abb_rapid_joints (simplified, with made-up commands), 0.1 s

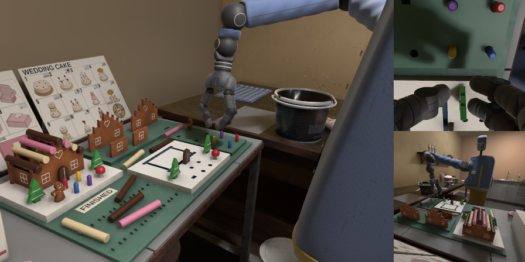R joints 115 57 -120 119 -66 19 -37, 637 -290 117, -7 26 -96, -99 -14 4, 21, tips 0 -22 177, 15 22 178, -15 21 178. Torso joints 620. Camera 13 620 503, 57 -74 -36, -78 -62 4
MoveAbsJ [115.1,57.5,-119.6,118.9,-65.7,18.6,-36.5], v10, fine, tool0;
g_MoveTo 21.2;
Set_thumb [0.0,-22.3,176.9];
Set_index [15.2,21.5,178.3];
Set_middle [-15.2,21.2,178.4];
Set_torso [620.0];

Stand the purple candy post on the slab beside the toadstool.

MoveAbsJ [116.4,55.5,-122.5,116.8,-70.7,14.3,-40.3], v300, fine, tool0;
g_MoveTo 21.8;
Set_thumb [0.0,-22.6,176.9];
Set_index [15.2,22.0,178.3];
Set_middle [-15.2,21.6,178.4];
